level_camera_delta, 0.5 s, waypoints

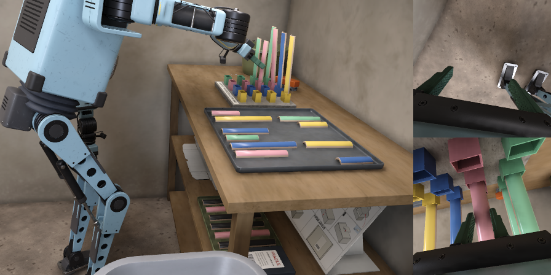R 244 337 1587, 80 58 15, -19 1 98, 31. L -500 908 1693, 1 100 0, 61 0 -80, 110. Base. Camera 1287, 3 39 92, 100 -7 0

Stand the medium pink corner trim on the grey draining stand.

R500504500500500500510 L500500500 B500500500
